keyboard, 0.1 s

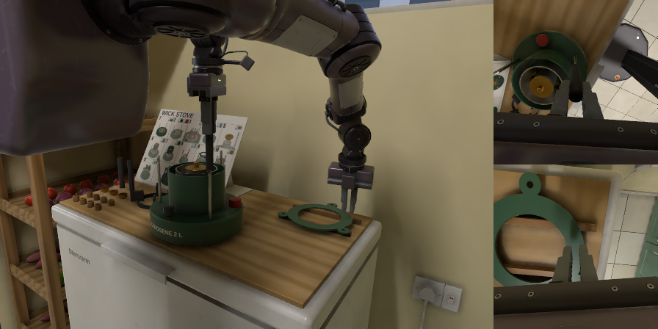R 283 338 854, 7 99 15, 91 0 -41, 10. L -83 115 754, 0 100 0, -25 0 -97, 16. Base. Camera 407, 0 25 97, 100 -2 0

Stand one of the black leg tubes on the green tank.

L> f11 x6
